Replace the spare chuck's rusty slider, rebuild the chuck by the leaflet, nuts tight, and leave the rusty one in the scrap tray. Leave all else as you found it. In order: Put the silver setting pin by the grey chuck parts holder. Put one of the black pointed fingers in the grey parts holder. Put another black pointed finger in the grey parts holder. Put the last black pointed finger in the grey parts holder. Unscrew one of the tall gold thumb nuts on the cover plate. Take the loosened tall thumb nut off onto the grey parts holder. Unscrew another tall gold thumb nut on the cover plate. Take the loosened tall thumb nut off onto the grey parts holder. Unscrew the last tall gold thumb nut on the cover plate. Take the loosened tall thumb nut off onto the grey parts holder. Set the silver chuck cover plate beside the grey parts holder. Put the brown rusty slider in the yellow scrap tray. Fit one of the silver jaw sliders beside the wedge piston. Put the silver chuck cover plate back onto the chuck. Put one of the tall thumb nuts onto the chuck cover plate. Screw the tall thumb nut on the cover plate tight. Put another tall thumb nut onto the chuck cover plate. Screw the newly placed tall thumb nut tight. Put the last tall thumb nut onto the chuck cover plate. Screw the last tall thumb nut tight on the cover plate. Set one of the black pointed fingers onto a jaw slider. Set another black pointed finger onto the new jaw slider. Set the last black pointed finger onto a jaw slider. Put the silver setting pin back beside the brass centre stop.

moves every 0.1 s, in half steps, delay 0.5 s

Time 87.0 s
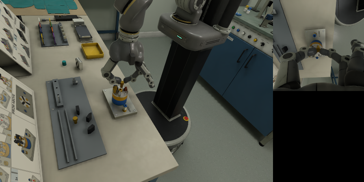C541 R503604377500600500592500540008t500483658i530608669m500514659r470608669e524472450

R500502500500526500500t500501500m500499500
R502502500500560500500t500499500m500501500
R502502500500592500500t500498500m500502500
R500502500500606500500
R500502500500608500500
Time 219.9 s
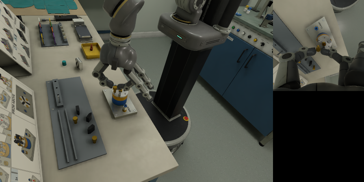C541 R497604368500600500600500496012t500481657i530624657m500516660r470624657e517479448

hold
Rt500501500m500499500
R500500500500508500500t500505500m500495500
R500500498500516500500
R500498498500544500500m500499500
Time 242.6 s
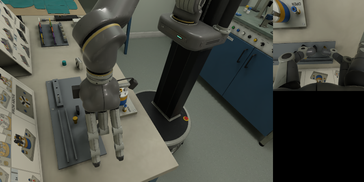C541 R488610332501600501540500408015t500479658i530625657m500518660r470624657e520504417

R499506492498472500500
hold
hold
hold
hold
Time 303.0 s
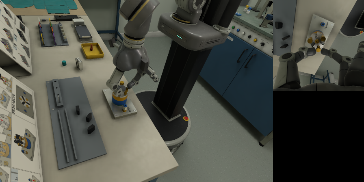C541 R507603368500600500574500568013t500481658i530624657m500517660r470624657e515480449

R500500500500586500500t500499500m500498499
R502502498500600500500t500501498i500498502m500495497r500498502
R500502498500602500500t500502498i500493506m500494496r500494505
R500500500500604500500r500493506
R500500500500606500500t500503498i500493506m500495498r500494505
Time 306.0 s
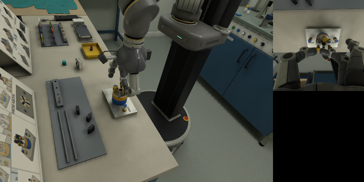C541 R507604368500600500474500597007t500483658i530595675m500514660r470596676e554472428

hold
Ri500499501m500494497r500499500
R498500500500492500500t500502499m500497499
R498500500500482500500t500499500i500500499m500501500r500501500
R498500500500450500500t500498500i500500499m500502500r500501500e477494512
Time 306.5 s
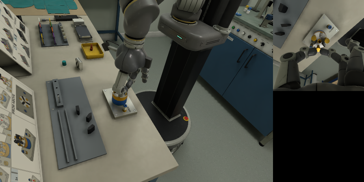C541 R507604368500600500546500589007t500483658i530595675m500514660r470596676e560473424

R498500500500412500500t500497500m500503500
R498500500500396500500i500501500
R500502500500394500500i500509496r500509495
R500500500500392500500i500519490r500516491
R498500500500392500500i500518490r500520487
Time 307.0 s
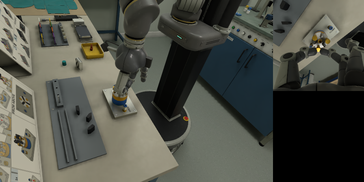C541 R507603368500600500535500594007t500483658i530594676m500514660r470597676e560473424

R498500500500394500500i500519488r500518487
R500500500500394498500i500513491
R500498500500394498500i500509493r500508493
R500500500500394500500
R500500500500394500500i500502498
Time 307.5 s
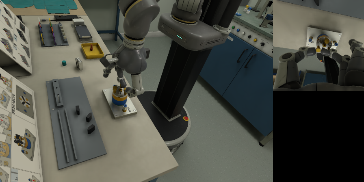C541 R506604367499600500439500579013t500481658i530607669m500517660r470608670e551471429

R500500500500394500500r500502499
R500500500500394498500
R502500500500394498500i500503497
R500500498500394500500
R500500500500394500500
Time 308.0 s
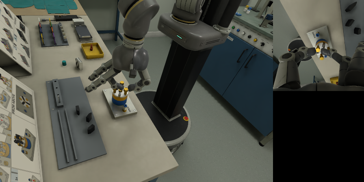C541 R507604367500600500401500487013t500481658i530624658m500517660r470623658e543471434

R500500500500394500500
R500500502500394500500
R502500502500394500500
R502500500500394500500
R500500500500394500500e467512516
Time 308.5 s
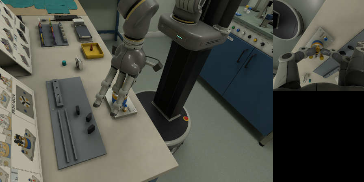C541 R507604367500600500461500408013t500481658i530622659m500517660r470625657e536472438

R500500500500394500500
R500500502500394500500
R500500502500394500500
R500500500500396500500
R500500500500398500500
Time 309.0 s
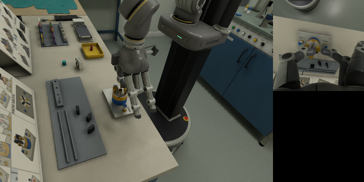C541 R507604367500600500560500420013t500481658i530622659m500517660r470625657e528474442

R500500500500398500500
R500500502500398500500e469518516
R500500502500426500500
R498500500500470500500e484510507
hold
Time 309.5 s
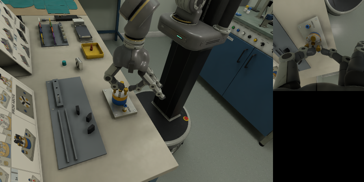C541 R507604367500600500599500510013t500481658i530622659m500517660r470625657e520477447

hold
Rt500501500i500502498m500499500
R500500500500510500500t500505500m500495500
R500500500500524500500
R502500500500556500500i500503497m500495500
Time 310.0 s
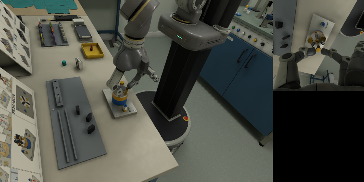C541 R507603367500600500574500568013t500481658i530622659m500517660r470625657e514481450

R502500500500586500500t500504500m500500499
R500502498500600500500t500501499i500503497m500497498r500499501
R500502498500602500500t500502498i500500499m500494497r500496503
R502500500500602500500t500503497i500496503m500491496r500493506
R500500500500602500500t500504497i500493505r500493506
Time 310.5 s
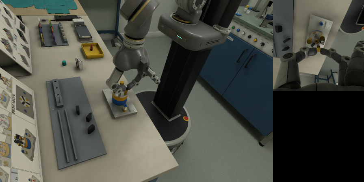C541 R507603368500600500583500556007t500484658i530621660m500515661r470625657e514480450

R500500500500602500500t500505497i500494504r500492506
R498500500500604500500i500496502r500492506
R500500500500606500500r500492506
R500500500500606500500i500502499r500492505
R500500500500606500500r500492505
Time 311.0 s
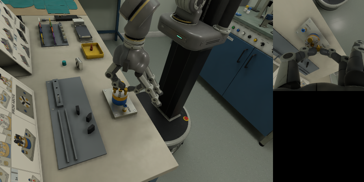C541 R507604367500600500593500463007t500483658i530615665m500513660r470620661e521477446

R500500500500606500500
R500500500500608500500r500493504
R500500500500608500500
R500500500500606500500e521496488
R500500500500606500500m500493497r500497501
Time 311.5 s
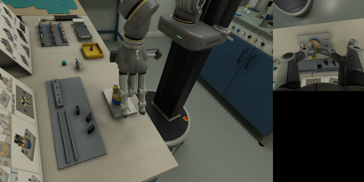C541 R507604367500600500516500401007t500483658i530605672m500513660r470608670e529474442

R500500500500606500500
R500500498500606502500r500497501
R500500498500606502500r500496501
R500500498500606500500
R500500498500606500500
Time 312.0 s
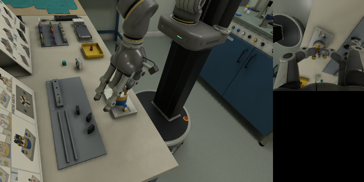C541 R506604367501600500423501436007t500483658i530608670m500513660r470600674e536472438

R500500498500606500500
R500500498500606500500
R500500498500606500500
R500500498502606502500
R500500498502608502500
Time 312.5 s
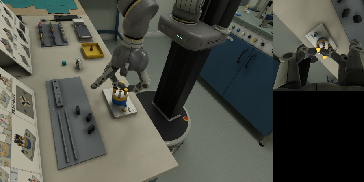C541 R507604368500600500406501534007t500483658i530608670m500513660r470595676e544471434

R500500498500606500500e525504484
R498500498500604500500
R498500500500574500500
hold
R498500500500504500500
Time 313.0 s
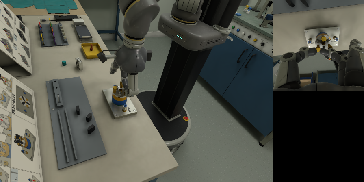C541 R507604368500600500482500598007t500483658i530608670m500514660r470594676e552471429

hold
Rm500493497
R498500500500492500500t500502499m500497499
R498500500500482500500t500499500m500501500
R498500500500452502500t500498500m500502500
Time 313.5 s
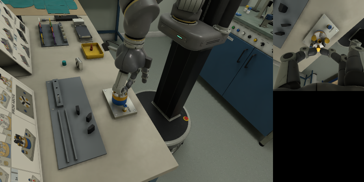C541 R507604368500600500545500589007t500483658i530608670m500514661r470594676e558472425

R498502500500416502500t500496500m500503500
R498502500500398500500t500497500m500503500
R498500502500394498500i500501499r500502499
R500498500500394500500i500508495r500513494
R500498500500392500500i500511492r500520489
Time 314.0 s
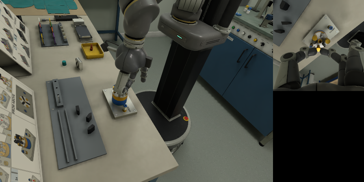C541 R507603368500600500535500593007t500483658i530608670m500514661r470594676e558472426

R500500500500392500500i500510493
R498500500500394500500r500515489
R500500500500394500500i500506495r500512491
R500500498500394498500i500506494e463504519
R500500500502394498500i500507494r500505496
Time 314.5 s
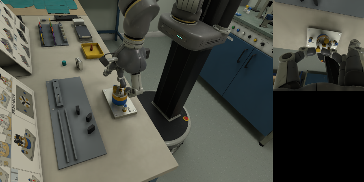C541 R507604367499600500441500581014t500480658i530609670m500517661r470602673e550471430

R498500500500394500500m500500499r500502498
R502500500500394500500
R502500500500394500500r500501499
R500500498500394500500
R500500500500394500500t500501500
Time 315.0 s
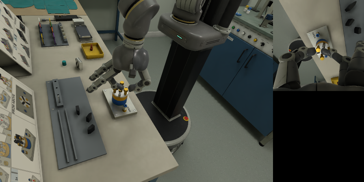C541 R506604367500600500401500490014t500480658i530620661m500517661r470623658e542471435

R500500500500394500500
R500500502502394500500
R500500500502394500500
R502500500500394498500
R502500502500394498500
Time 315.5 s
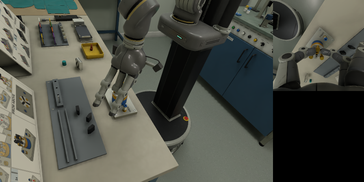C541 R507604367500600500459500409014t500480658i530625657m500517660r470624657e534472439

R500500502500394500500
R500500500500396500500e469514516
R500500500500398500500
R498500502500398500500
R500500502500398500500
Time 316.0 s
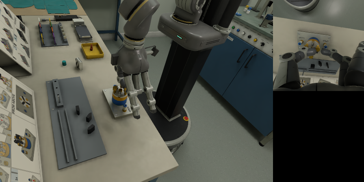C541 R507604367500600500558500419013t500481658i530625657m500517660r470624657e527475443

R500500500500400500500
R500500500500400500500e467518516
R500502502500418500500e459524519
R498500500500460500500
R500500500
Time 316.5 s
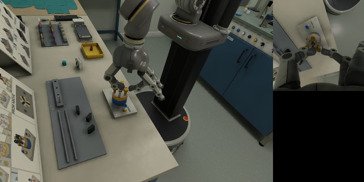C541 R507604367500600500600500507013t500481658i530625657m500517660r470624657e519478447

hold
hold
Rt500505500m500495500
hold
hold
